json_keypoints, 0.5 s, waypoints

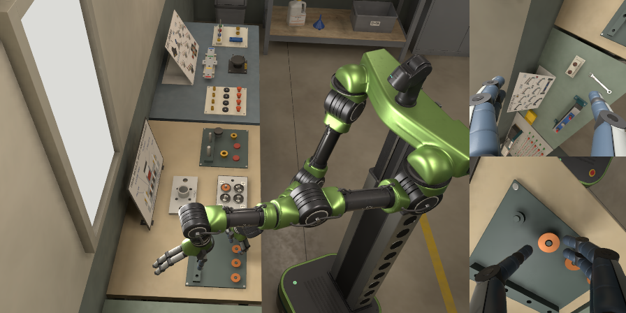R 541 -108 899, 0 0 -100, -38 92 0, 47, tips 0 -32 145, 12 32 147, -12 31 147. L 846 160 1351, 49 -4 -87, -87 -1 -49, 126, tips 0 75 145, 12 -74 147, -12 -74 147. Base. Camera 972 828 2561, -27 -63 -73, -93 35 4
{"right": {"points": [540.9, -108.3, 1018.8, 554.0, -139.2, 898.9, 528.6, -77.5, 898.8], "thumb": [0.0, -32.4, 145.4], "index": [11.5, 31.6, 147.0], "middle": [-11.5, 31.2, 146.8]}, "left": {"points": [786.6, 164.8, 1455.6, 782.2, 159.8, 1315.3, 909.3, 161.1, 1387.3], "thumb": [0.0, 75.2, 145.4], "index": [11.5, -74.1, 146.5], "middle": [-11.5, -74.1, 146.5]}, "base": [0.0, 0.0, 0.000]}

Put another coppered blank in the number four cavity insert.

{"right": {"points": [540.9, -108.2, 996.2, 554.0, -139.1, 876.3, 528.6, -77.4, 876.2], "thumb": [0.0, -32.3, 145.4], "index": [11.5, 31.9, 147.0], "middle": [-11.5, 31.3, 146.7]}, "left": {"points": [786.9, 164.9, 1455.6, 782.3, 160.2, 1315.3, 909.5, 161.4, 1387.1]}}
